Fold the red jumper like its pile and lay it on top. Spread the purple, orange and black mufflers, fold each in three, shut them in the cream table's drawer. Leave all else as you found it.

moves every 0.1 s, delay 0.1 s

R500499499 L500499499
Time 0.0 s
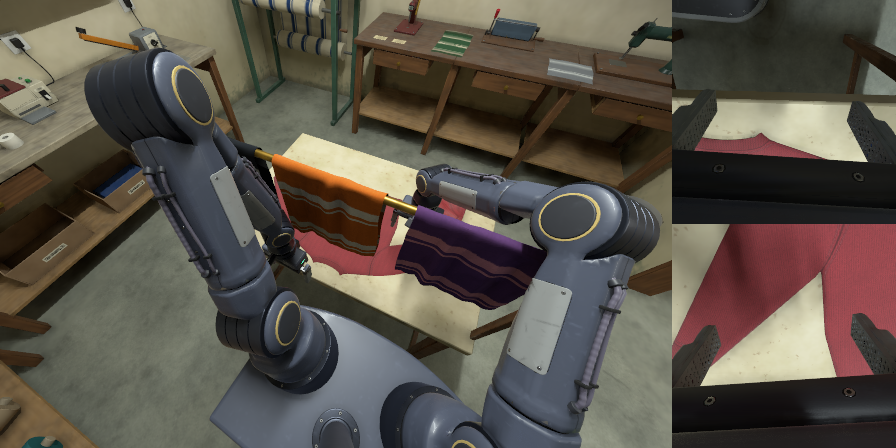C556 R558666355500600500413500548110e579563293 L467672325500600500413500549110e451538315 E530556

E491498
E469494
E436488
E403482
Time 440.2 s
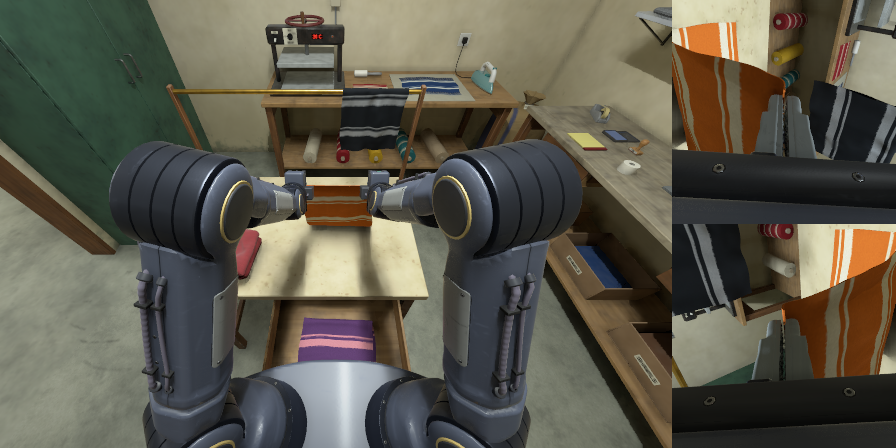C550 R525629393494554584500584446002e538539292 L475629392504553585500415553002e467539290 E500550

R499529472494501500500 L500529471494499500500e504502502
R500529472494501500500 L500528471494499501500
R500528472494501500500 L499528472494499501500
R500528472494500500500 L500528473494500500500
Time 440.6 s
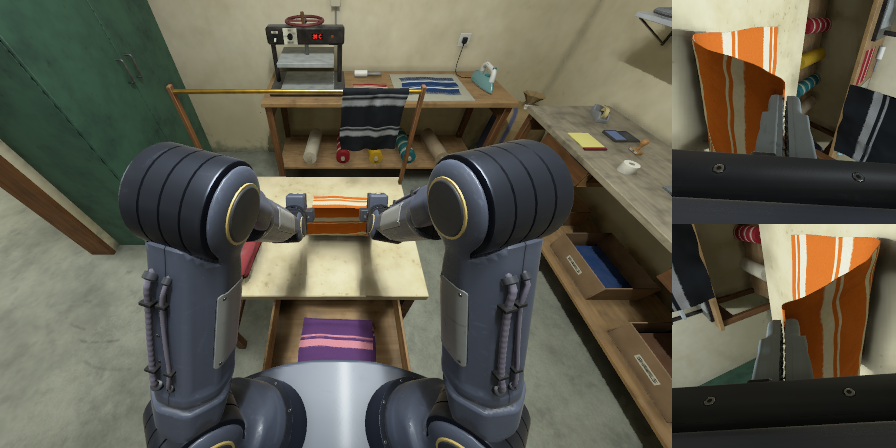C550 R525640383495560580500580440002e536540293 L475640382503560580500420560002e469540291 E500550

R500529472494500499500 L500529472493500500500
R500529472494500499500 L499529472493499501500
R500528472494501500500 L499528472494499501500
R500529472494501500500 L500529472494500500500
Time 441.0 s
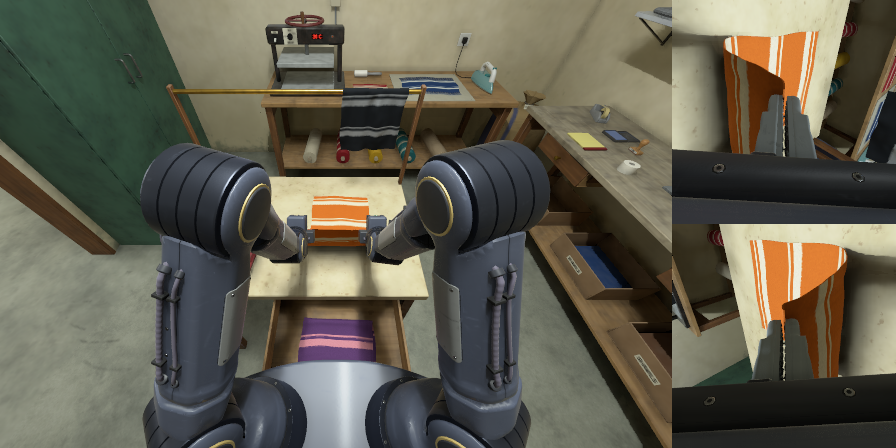C550 R525654370496567574501574433002e534543297 L475654369502567574500426567002e472543294 E500550

R500530472493500499500 L500529472494500500500
R500529472493500499500 L500529472494500500500
R500528473494501500500 L500529473494500501500
R500530473494501500500 L500530474494499501500
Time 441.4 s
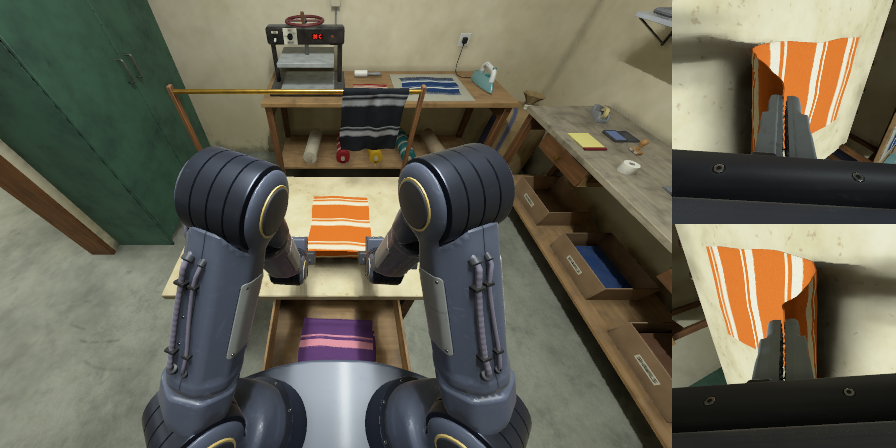C550 R525666358497574567501567426002e530547302 L475666358502573568499432574002e475548300 E500550

R500531474493500499500e493519520 L500531474493499501500
R499531474493500499500 L499531473492499501500
R500531475493501499500 L499531475492500501500
R500532475492501499500 L500532475492500500500e506523519
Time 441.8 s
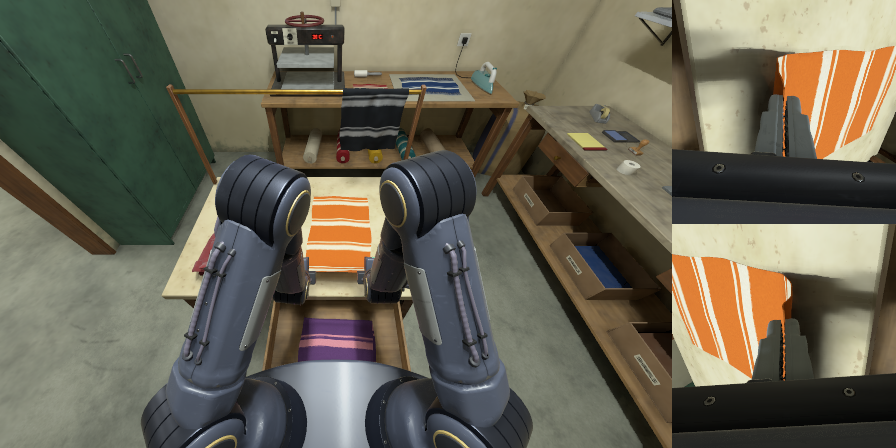C550 R525680347499580560501560420002e525556310 L475680347500580560500440580002e480556307 E500550

R500532477492500500500 L500532477492500500500e504525520
R500532478492500500500 L500532478493499500500e505526520
R500525483495500500500 L500525484495500500500e505523515
R500517488 L500517488e504518510
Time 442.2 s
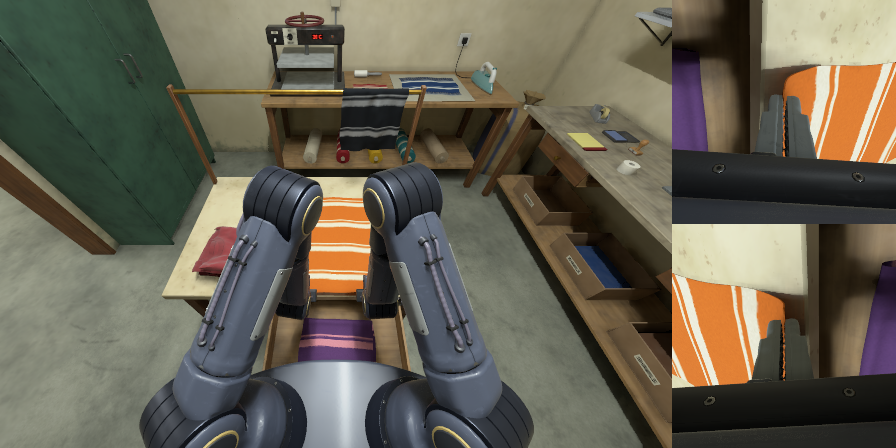C550 R525694338500586551501551414002e523567317 L475694338500586551499449586002e483567315 E500550

R500509493499500500500 L500508493e502510505
Le501504502
hold
hold
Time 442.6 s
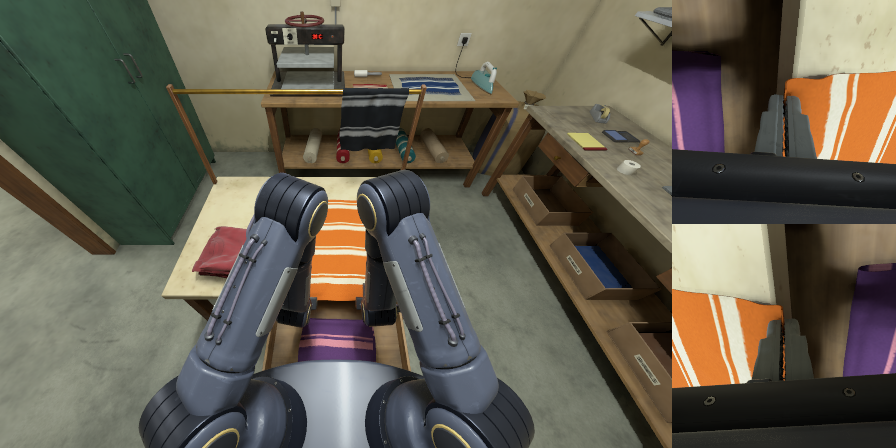C550 R525697336500587550501550413002e522569319 L475697336500587550499450587002e483569316 E500550

L500500499
hold
R500499499500500500514 L500499499500500500514
hold
R500497497501500500530 L499498497501500500530
R500496496502500500500 L499496496
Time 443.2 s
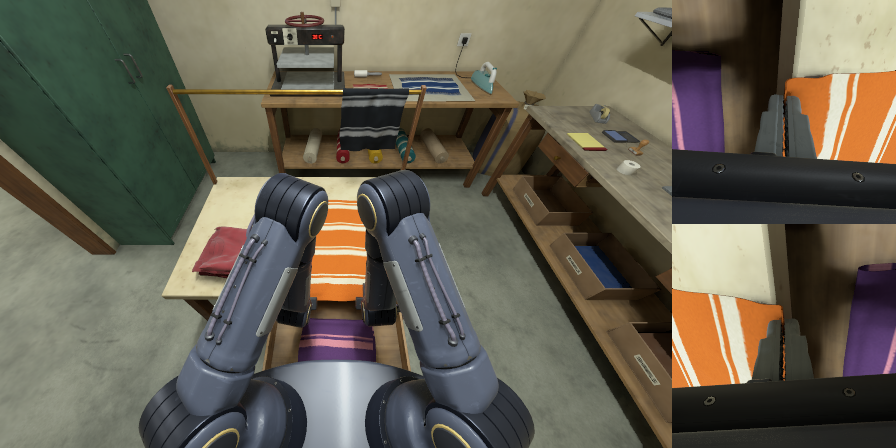C550 R526697336500586550501550414002e522569319 L475697335500586550499450586009e484569316 E500550

R500492495503500500534 L500492495503500500527
R500486493505500500500 L500486494505500500500
R500479496507500500500 L501479496507500500500
R500475502509500500500 L501474502509500500500
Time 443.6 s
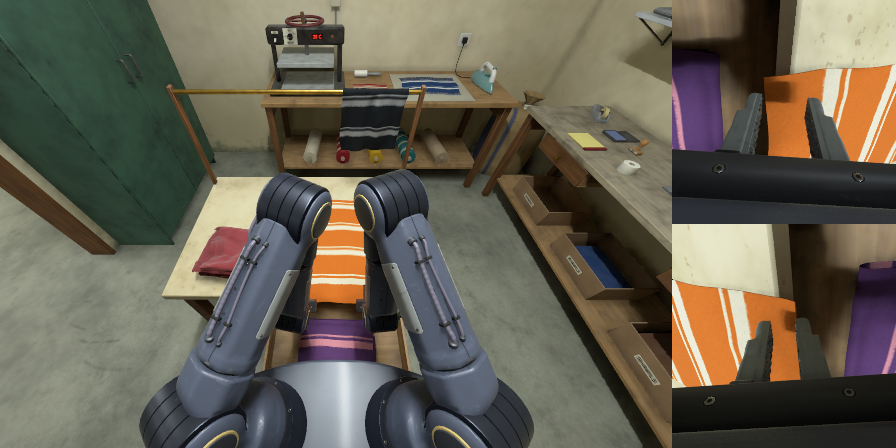C550 R526691334499583556501556417033e520566316 L475691333500583556499444583036e485566313 E500550

R500478505507500500500 L500478505508500500500
R500488503504500500500
L500497500
hold
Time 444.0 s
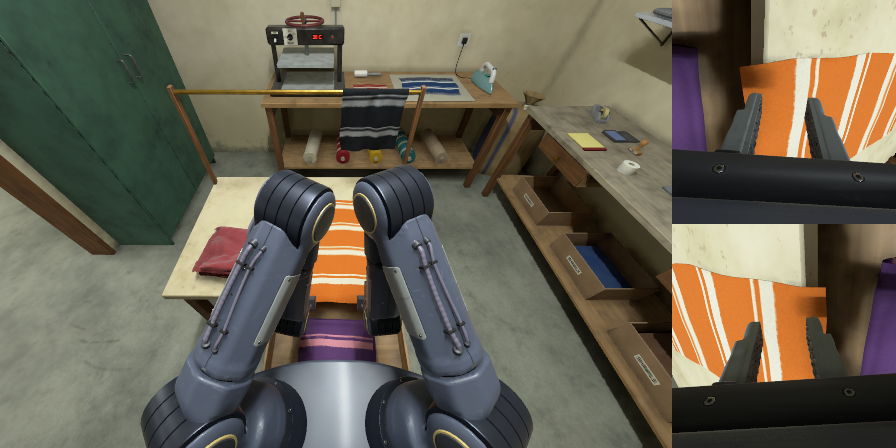C550 R526686336499579562501562421036e520563313 L475686335500579562499438579036e486563310 E500550

L500499499
B496500500
B485500500
B471500499
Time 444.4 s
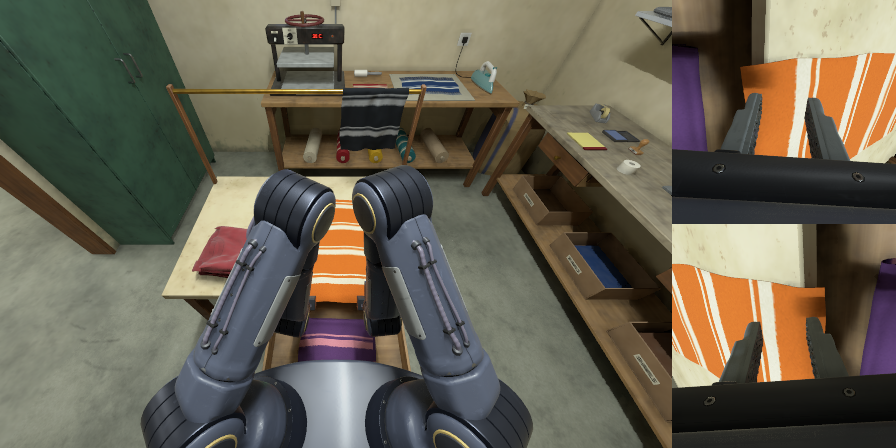C550 R526686335499579561501561421036e520563312 L475686334500579561499439579036e486563308 E500550

B457500499
B447500499
B441499499
B443499499
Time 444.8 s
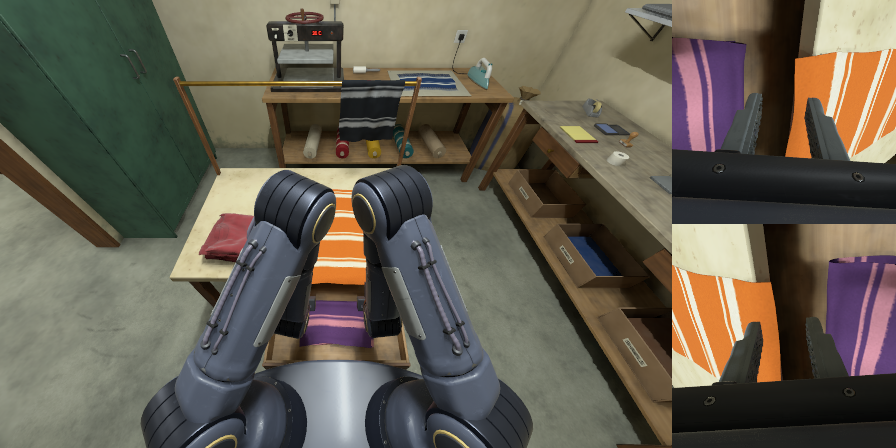C550 R526685335499579562501562421036e520563314 L475685335500579562500438579036e487563310 E500550

B447500499
B458500499
B469500500
B486500500
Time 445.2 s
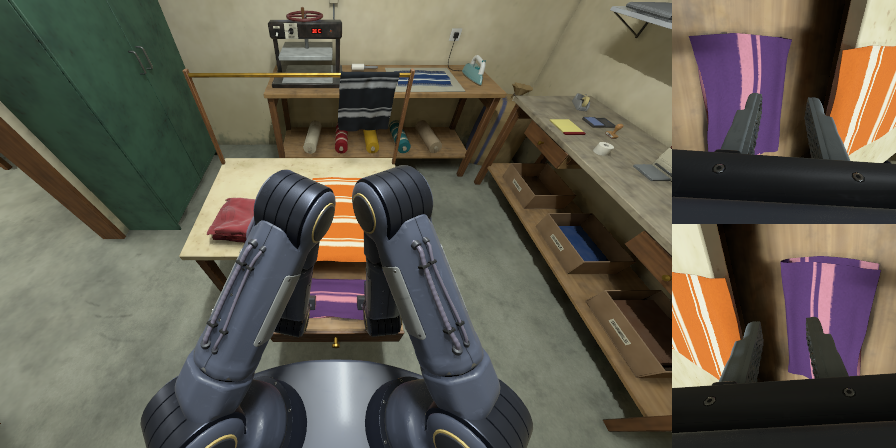C550 R526685336499578562501562422036e520563315 L475685336500579562499438579036e486563311 E500550

hold
hold
hold
hold
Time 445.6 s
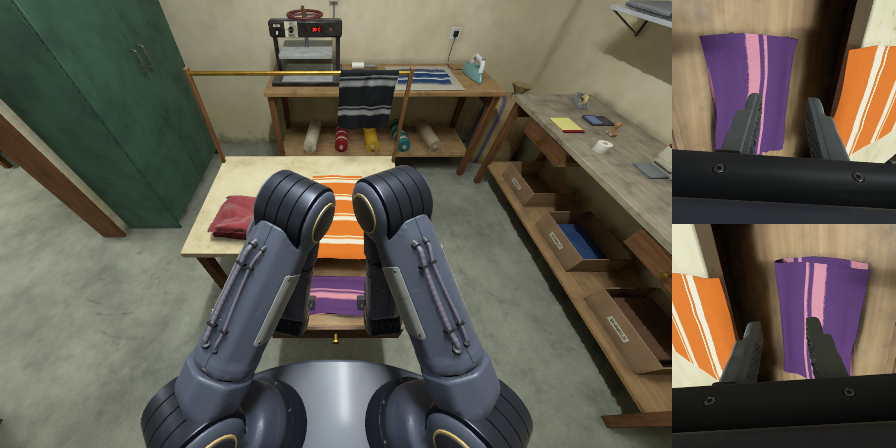C550 R526686336499579562501562421036e520563313 L475686335500579561499439579036e486563310 E500550

R500500507504500500500 L499500507504500500500
R499502519508500500500 L499502519508500500500
R499505530512500500500 L498505530512500500500e496523520
R499506535515500500500 L498506535515500500500e486529528
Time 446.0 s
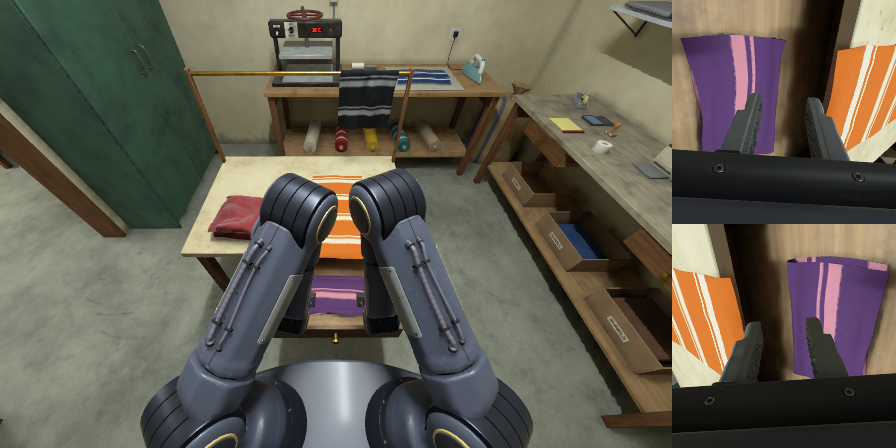C550 R525687343499572569500569428036e518568317 L475687343500572569500431572036e486568314 E500550

R499507536516500500500 L497507536517499500500e485534529
R500507533517500500500 L498507533517499500500e489535524
R500507530517500500500 L499508530517500500500e496536520
R500508528517500499500 L500509528517500500500e496539518
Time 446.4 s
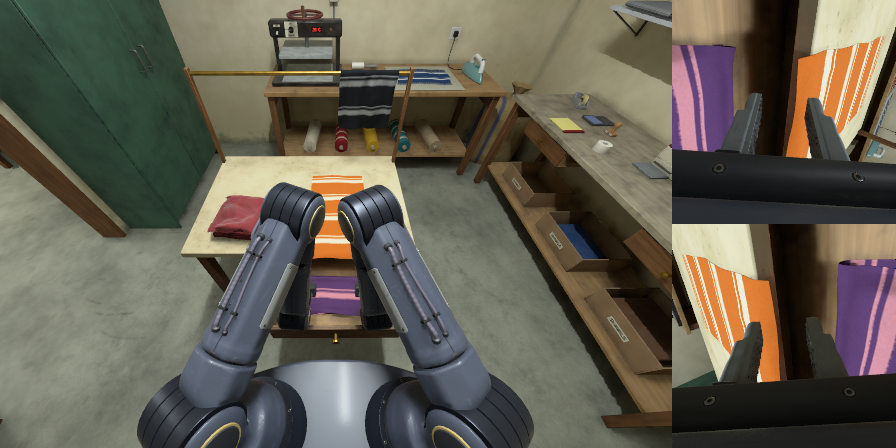C550 R525690358499554584500584446036e513583322 L474690357499554584499416554036e482583324 E500550

R500509526517500499500 L500509526517500500500e492542517
R500510523517500500500 L500510523517500500500e496542513
R500510521517500500500 L500511521517501500500e495543511
R500511518516499500500 L500511518516501500500e495543508
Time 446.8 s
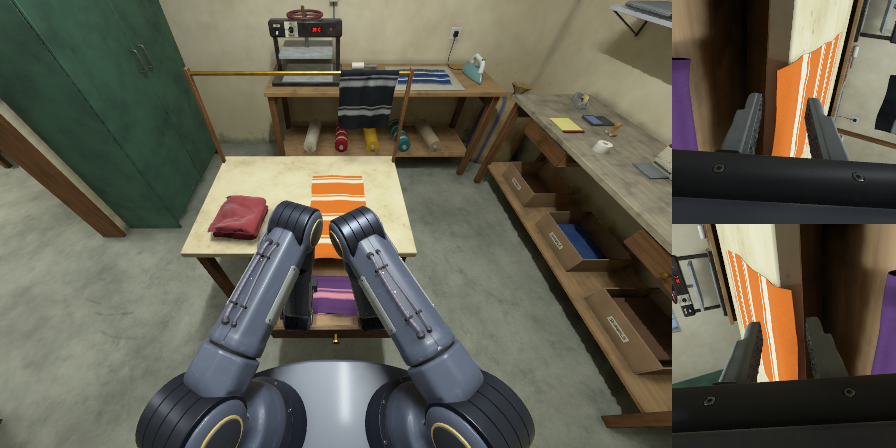C550 R525695369499531595500595469036e510601325 L473695368499531595500405531036e479601330 E500550

R500509513513499500500 L500509513513500500500e499533504
R501507508509500500500 L501507508509500500500e502524501
R500503503505500500500 L500503503505500500500e501513500
R500501500 Le500505500
